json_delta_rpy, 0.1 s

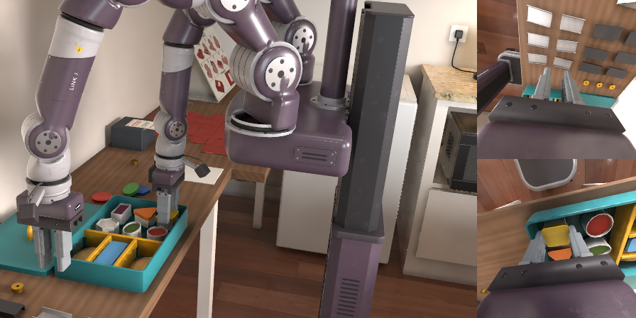R 293 17 48, 1 1 -100, 3 100 1, 46. L 360 424 147, -1 0 -100, 100 -1 -1, 24. Base. Camera -76 1163 669, 16 -92 -37, -98 -20 6

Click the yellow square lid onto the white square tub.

{"right": {"position": {"x": 0.5, "y": 0.4, "z": 0.1}, "grip": 0.39}}
